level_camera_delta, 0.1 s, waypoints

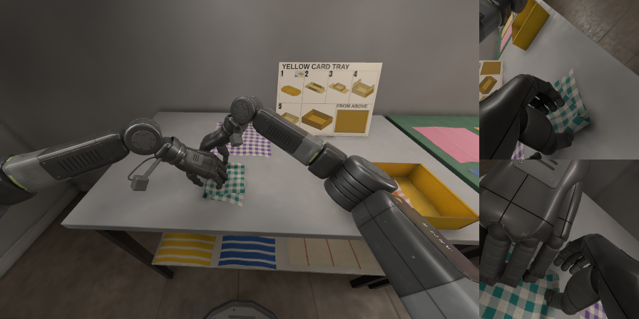R -86 390 390, 0 100 0, -100 0 10, 39, tips 15 20 124, 21 74 125, 4 74 126, -12 75 122, -27 76 109. L -94 390 302, 5 98 20, -99 3 9, 39, tips 15 -20 124, 21 -74 125, 4 -74 125, -13 -75 122, -28 -77 109. Base. Head 2 34. Camera 1270, 0 69 73, 100 0 0

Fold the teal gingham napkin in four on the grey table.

R500517499501497500499t500500500i500500500m500499499r500500500l500500500 L499517499500499500499t501500500i500500500m500500500r500501500l500502500 B500500500 E499500
